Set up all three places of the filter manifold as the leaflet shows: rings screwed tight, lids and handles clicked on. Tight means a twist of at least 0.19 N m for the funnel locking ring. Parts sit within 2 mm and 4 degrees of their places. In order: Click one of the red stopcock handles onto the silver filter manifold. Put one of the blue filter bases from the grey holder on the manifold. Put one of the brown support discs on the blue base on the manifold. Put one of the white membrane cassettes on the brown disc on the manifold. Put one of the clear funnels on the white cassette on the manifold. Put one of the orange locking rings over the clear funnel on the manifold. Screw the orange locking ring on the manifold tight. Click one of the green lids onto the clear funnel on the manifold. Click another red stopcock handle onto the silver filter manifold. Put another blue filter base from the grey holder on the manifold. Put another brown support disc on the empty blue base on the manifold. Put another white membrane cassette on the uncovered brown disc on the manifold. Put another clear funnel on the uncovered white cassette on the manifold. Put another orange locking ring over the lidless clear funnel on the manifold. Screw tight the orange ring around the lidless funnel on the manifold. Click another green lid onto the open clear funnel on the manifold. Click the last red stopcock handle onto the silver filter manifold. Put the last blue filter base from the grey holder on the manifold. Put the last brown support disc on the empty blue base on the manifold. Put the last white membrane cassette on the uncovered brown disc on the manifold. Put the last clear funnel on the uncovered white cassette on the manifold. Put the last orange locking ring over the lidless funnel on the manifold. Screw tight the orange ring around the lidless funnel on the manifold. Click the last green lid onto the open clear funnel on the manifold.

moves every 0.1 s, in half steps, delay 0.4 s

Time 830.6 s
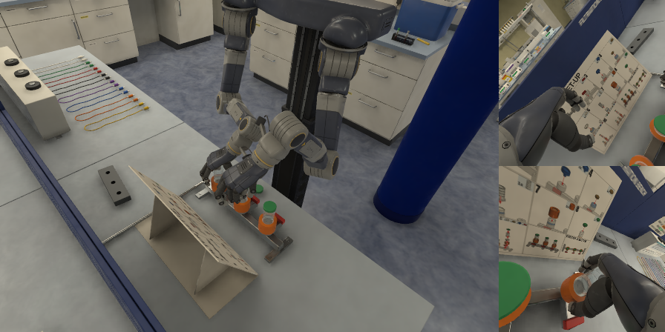C543 R481699440501600501407501463063t515508625i524585626m507585625r490540563l479539556e486668524 L499655384500600500595500532056t515489624i524418626m506418625r490460566l478461559e563659425

R502498501498410499500l501500502
R499500502498412499500
R499500502498408499500
R499498502498404499500
R501498502498400499500
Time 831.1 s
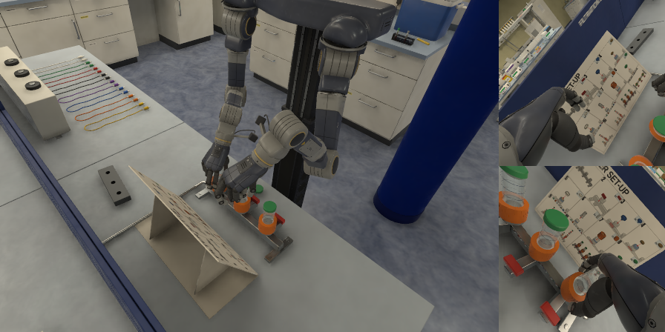C543 R481699441500600501464501407063t515508625i524586626m507585625r490540566l478539559e492669539 L499655384500600500595500532056t515489624i524418626m506418625r490460566l478461559e563659425

R501500502500396500500
R501500502501394498500
R501498504501394498500e416470426
R501498504500394500500
R499498504502398501500
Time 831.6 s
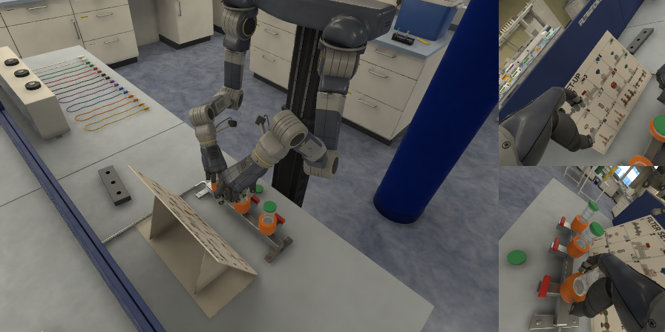C543 R481699440499600500551500414063t515508625i524586626m507585625r490540566l479539560e487669534 L498655384500600500595500532056t515489624i524418626m506418625r490460566l478461559e563659425

R501498504502430499500
hold
R501498504500496500500
hold
hold
